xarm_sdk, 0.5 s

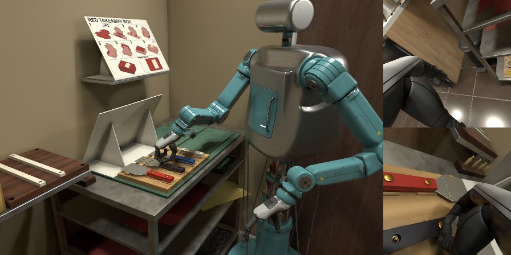R 525 -46 913, 0 0 -100, 100 -8 0, 0, tips 17 40 106, 19 50 107, 7 44 65. L 270 330 804, 0 0 -100, -100 0 0, 96, tips 15 12 123, 21 -106 124, 4 -106 125. Base. Camera 700 999 1432, -25 -91 -32, -96 26 0
right.set_servo_cartesian([525.4, -45.7, 913.5, -180.0, 0.2, 85.5])
right.set_gripper_position(0)
right.move_thumb(17.5, 40.2, 105.6)
right.move_index(19.5, 50.1, 106.7)
right.move_middle(6.6, 43.7, 64.5)
left.set_servo_cartesian([270.0, 330.2, 804.1, 180.0, 0.0, -90.0])
left.set_gripper_position(850)
left.move_thumb(15.2, 12.0, 123.1)
left.move_index(21.2, -105.6, 124.2)
left.move_middle(4.1, -106.2, 125.3)
base.move(0.0, 0.0, 0.0)

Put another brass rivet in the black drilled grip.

right.set_servo_cartesian([489.2, -131.0, 945.7, -180.7, 0.2, 85.4])
right.set_gripper_position(102)
right.move_thumb(17.4, 27.2, 106.2)
right.move_index(17.5, 65.9, 107.9)
right.move_middle(6.6, 43.6, 72.8)
left.set_servo_cartesian([269.7, 330.1, 804.4, 180.0, 0.0, -90.0])
